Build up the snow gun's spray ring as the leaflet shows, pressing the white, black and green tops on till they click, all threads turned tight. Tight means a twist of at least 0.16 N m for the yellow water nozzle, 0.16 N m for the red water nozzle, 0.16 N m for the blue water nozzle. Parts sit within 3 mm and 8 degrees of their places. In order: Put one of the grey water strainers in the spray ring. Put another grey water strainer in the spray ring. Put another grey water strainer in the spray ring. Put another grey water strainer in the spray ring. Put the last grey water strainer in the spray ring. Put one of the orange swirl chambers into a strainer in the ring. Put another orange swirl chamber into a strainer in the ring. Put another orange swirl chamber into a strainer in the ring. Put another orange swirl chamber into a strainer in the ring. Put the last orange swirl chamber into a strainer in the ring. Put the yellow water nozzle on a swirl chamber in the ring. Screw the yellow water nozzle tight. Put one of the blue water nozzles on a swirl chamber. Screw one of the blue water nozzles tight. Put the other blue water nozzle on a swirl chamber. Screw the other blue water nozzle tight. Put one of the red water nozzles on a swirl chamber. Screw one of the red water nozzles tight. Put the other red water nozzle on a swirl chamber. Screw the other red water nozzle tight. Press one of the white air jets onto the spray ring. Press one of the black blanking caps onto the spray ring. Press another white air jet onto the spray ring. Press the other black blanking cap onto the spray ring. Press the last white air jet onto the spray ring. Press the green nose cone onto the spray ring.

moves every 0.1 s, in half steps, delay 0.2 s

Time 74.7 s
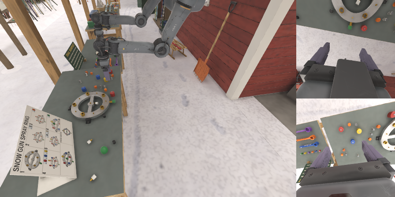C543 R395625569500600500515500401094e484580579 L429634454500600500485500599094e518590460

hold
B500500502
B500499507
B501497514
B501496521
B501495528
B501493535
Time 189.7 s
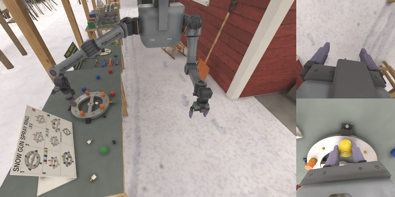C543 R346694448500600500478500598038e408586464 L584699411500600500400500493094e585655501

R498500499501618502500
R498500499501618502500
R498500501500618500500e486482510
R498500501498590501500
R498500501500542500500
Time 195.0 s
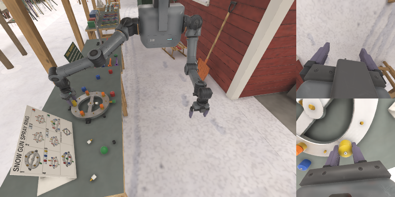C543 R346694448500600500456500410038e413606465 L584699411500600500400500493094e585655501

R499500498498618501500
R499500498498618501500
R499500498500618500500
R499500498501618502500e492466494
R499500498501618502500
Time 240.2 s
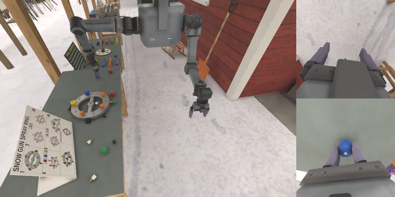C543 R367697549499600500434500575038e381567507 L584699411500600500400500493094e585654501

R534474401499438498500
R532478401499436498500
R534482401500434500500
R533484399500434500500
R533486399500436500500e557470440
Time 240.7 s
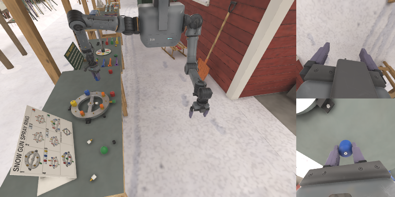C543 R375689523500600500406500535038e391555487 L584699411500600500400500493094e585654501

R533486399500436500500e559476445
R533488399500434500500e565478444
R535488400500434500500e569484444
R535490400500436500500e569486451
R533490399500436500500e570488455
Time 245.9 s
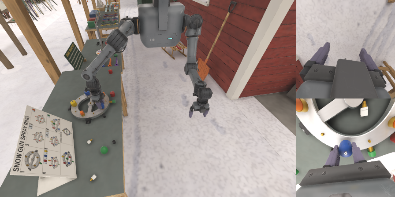C543 R404693438500600499524500597038e457571444 L583699411500600500400500493094e585654501

R502502499500610500500
R502502499500610500500
R501502498500602500500
R501502498500562500500
R499502498500522500500
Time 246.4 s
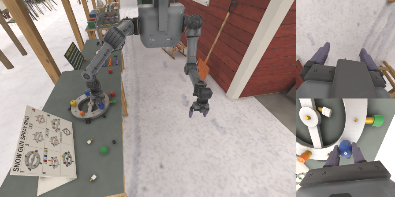C543 R404693439500600500596500528038e454568445 L583699411500600500400500493094e585655501

hold
hold
R501502498500500500511
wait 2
R499502498500498500500
hold
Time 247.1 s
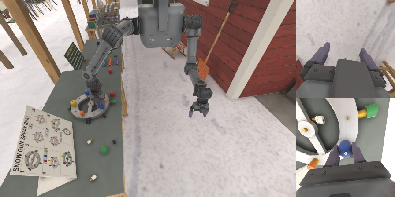C543 R404693439500600500600500509038e451566445 L583699411500600500400500493094e585655501

R501500502
R501500502500492500500
R500500500500452500500
R500500500500408500500
R500500500500388500500
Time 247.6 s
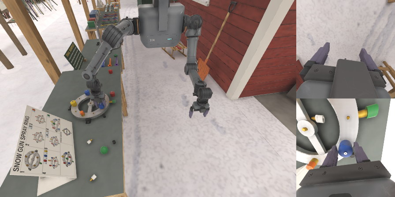C543 R404694438500600500599500517049e453567445 L584698411500600500400500493094e585655501

R500500500500386500500
R500500500500386500500
R500500500500386500500
R500500500500386500500
R500500500500388500500
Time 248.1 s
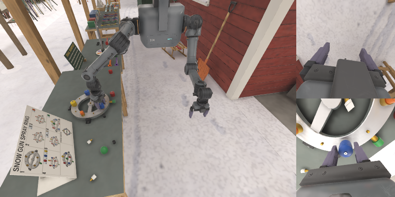C543 R404694438500600500544500590049e460575444 L584698411500600500400500493094e585655501

R499500498500388500500
R499500498500386500500
R500500500500386500500
R501500502500386500500
R500500500500386500500
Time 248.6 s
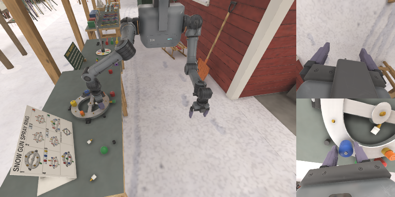C543 R404694438500600500441500581049e467586444 L584698411500600500400500493094e585655501

R500502500500386500500
R500502500500386500500
R498500501500386500500e499506502
R500500500500386500500e494496500
R499500498500386500500e498494499
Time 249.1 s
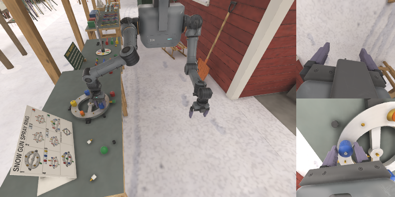C543 R404694438500600500401500485049e471596446 L584698411500600500400500493094e585655501

R501500502502386499500e500502500
R501498502500386500500e500500500
R500500500500386500500e496498499
R500500500500396500500e496498499
R500500500500434500500
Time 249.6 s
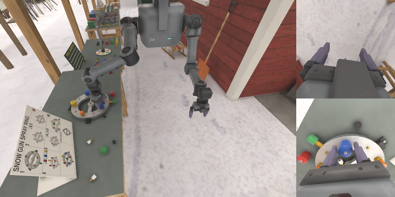C543 R404694438500600500468500405049e471595446 L584698411500600500400500493094e585654501

hold
R500500500500496500500
hold
hold
R500500500500502500483
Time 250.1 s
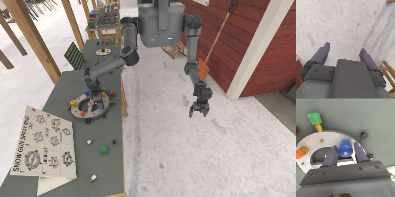C543 R404694438500600500519500402049e471595446 L584699411500600500400500493094e585654501

hold
hold
hold
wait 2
R500500500500508500494
R500500500500548500500
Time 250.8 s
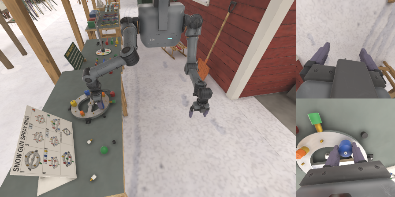C543 R404694438500600500518500402038e471595446 L584699411500600500400500493094e585654501

R500502500500590500500e488470493
R500502500500610500500
R500502500500614500500
R500502500500614500500
R500502500500614500500e480464495
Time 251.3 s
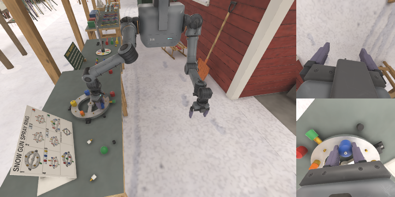C543 R404694438500600500452500412038e468588445 L584698411500600500400500493094e585654501

R500502500500614500500
R500500500500614500500
R500500500500614500500
R499500498500614500500e469462501
R499500498500614500500
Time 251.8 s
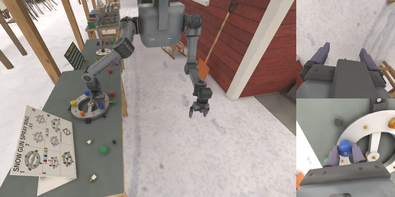C543 R404694438500600500400500491038e464580444 L584699411500600500400500493094e585654501

R499500498500614500500
R500500500500614500500e488484501
R500500500500614500500e502500499
R500500500500614500500e502500499
R499500498501614502500e498498501
